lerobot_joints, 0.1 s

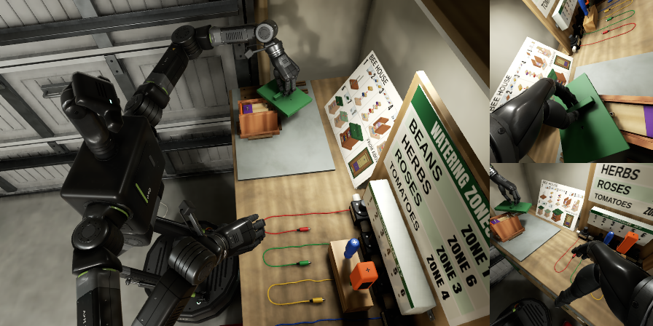R joints 92 71 -62 124 -73 67 -136, 367 -164 258, -19 46 -87, 92 39 0, 96, tips 15 -12 123, 21 106 124, 4 106 125, -13 107 122, -28 104 102. L joints 121 72 -109 81 120 -70 -40, 492 420 191, 0 1 -100, -69 72 1, 8, tips 15 -35 124, 24 -58 126, 7 -58 125, -10 -43 56, -22 -42 51. Torso joints 287. Base. Camera 486 -492 1015, -12 57 -81, 99 7 -9
{"right_j1.pos": 92.2, "right_j2.pos": 71.2, "right_j3.pos": -61.5, "right_j4.pos": 124.4, "right_j5.pos": -73.3, "right_j6.pos": 66.5, "right_j7.pos": -136.3, "right_grip.pos": 100, "right_thumb_x.pos": 15.0, "right_thumb_y.pos": -12.1, "right_thumb_z.pos": 123.1, "right_index_x.pos": 21.1, "right_index_y.pos": 105.7, "right_index_z.pos": 124.2, "right_middle_x.pos": 4.0, "right_middle_y.pos": 106.3, "right_middle_z.pos": 125.3, "right_ring_x.pos": -12.5, "right_ring_y.pos": 106.7, "right_ring_z.pos": 121.6, "right_little_x.pos": -28.1, "right_little_y.pos": 104.4, "right_little_z.pos": 102.2, "left_j1.pos": 120.8, "left_j2.pos": 71.6, "left_j3.pos": -109.2, "left_j4.pos": 81.3, "left_j5.pos": 119.7, "left_j6.pos": -69.8, "left_j7.pos": -39.9, "left_grip.pos": 9, "left_thumb_x.pos": 15.3, "left_thumb_y.pos": -34.6, "left_thumb_z.pos": 123.8, "left_index_x.pos": 24.0, "left_index_y.pos": -57.6, "left_index_z.pos": 125.7, "left_middle_x.pos": 6.9, "left_middle_y.pos": -58.3, "left_middle_z.pos": 124.6, "left_ring_x.pos": -10.0, "left_ring_y.pos": -43.2, "left_ring_z.pos": 55.8, "left_little_x.pos": -22.0, "left_little_y.pos": -42.2, "left_little_z.pos": 50.8, "t1.pos": 287.5, "forward.pos": 0.0, "left.pos": 0.0, "turn_left.pos": 0.0}

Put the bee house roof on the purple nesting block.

{"right_j1.pos": 92.5, "right_j2.pos": 71.2, "right_j3.pos": -61.4, "right_j4.pos": 124.3, "right_j5.pos": -73.1, "right_j6.pos": 66.8, "right_j7.pos": -136.1, "right_grip.pos": 100, "right_thumb_x.pos": 14.9, "right_thumb_y.pos": -12.0, "right_thumb_z.pos": 123.1, "right_index_x.pos": 21.1, "right_index_y.pos": 105.6, "right_index_z.pos": 124.3, "right_middle_x.pos": 3.9, "right_middle_y.pos": 106.3, "right_middle_z.pos": 125.3, "right_ring_x.pos": -12.6, "right_ring_y.pos": 106.7, "right_ring_z.pos": 121.6, "right_little_x.pos": -28.2, "right_little_y.pos": 104.3, "right_little_z.pos": 102.2, "left_j1.pos": 129.1, "left_j2.pos": 79.3, "left_j3.pos": -113.6, "left_j4.pos": 96.5, "left_j5.pos": 106.1, "left_j6.pos": -65.4, "left_j7.pos": -13.6, "left_grip.pos": 0, "left_thumb_x.pos": 17.4, "left_thumb_y.pos": -58.0, "left_thumb_z.pos": 114.5, "left_index_x.pos": 20.9, "left_index_y.pos": -43.9, "left_index_z.pos": 120.4, "left_middle_x.pos": 5.8, "left_middle_y.pos": -47.4, "left_middle_z.pos": 119.5, "left_ring_x.pos": -10.3, "left_ring_y.pos": -42.6, "left_ring_z.pos": 56.1, "left_little_x.pos": -21.7, "left_little_y.pos": -42.2, "left_little_z.pos": 50.7, "t1.pos": 285.4, "forward.pos": 0.0, "left.pos": 0.0, "turn_left.pos": 0.0}
